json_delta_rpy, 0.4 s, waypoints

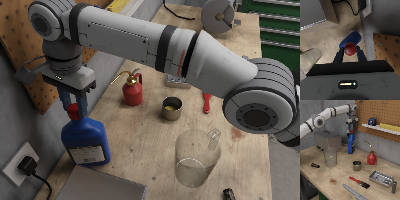R 795 -30 1142, 3 10 -99, 98 -18 1, 38. Camera 513 263 1546, 20 -67 -72, -96 -30 0

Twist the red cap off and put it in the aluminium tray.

{"arm": {"position": {"x": -40.1, "y": -20.9, "z": 17.3}, "rotation": {"roll": -0.7, "pitch": -4.3, "yaw": 1.1}, "grip": 0.26}}
